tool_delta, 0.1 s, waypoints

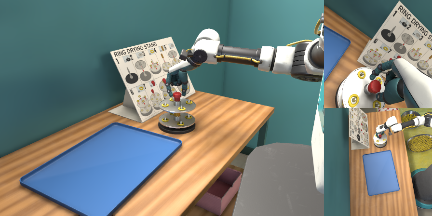R 56 368 997, -1 100 0, -76 -1 65, 7, tips -2 32 124, 33 63 125, 6 45 69, -10 41 62, -22 41 55. Base. Camera 502, 0 39 92, 100 0 0

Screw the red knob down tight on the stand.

R500500499500500500493t506508499i495492498m500500499r500500500l500500500 B500500500
